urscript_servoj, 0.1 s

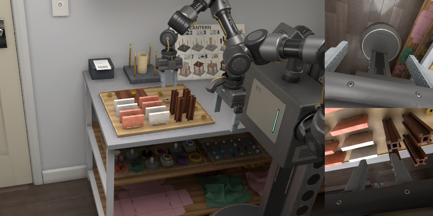R joints -9 133 8 128 -43 37 -119, 371 -382 168, 0 26 -97, -100 -1 0, 44. L joints 161 15 -122 117 -45 56 -165, 370 113 307, 0 0 -100, 0 -100 0, 110. Torso joints 570. Base. Camera 967 1039 982, -32 -79 -52, -94 33 8
servoj([-0.1592, 2.3158, 0.1323, 2.2359, -0.7495, 0.6527, -2.0808]) # right
rq_move(154) # right
servoj([2.8179, 0.2535, -2.1373, 2.0413, -0.7921, 0.9820, -2.8719]) # left
rq_move(0) # left
set_torso([0.570])
set_base([0.000, 0.000, 0.0000])

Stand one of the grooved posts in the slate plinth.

servoj([-0.1409, 2.3114, 0.1268, 2.2479, -0.7540, 0.6520, -2.0774]) # right
servoj([2.8265, 0.2593, -2.1284, 2.0526, -0.7910, 0.9824, -2.8602]) # left
set_base([-0.010, 0.000, 0.0000])
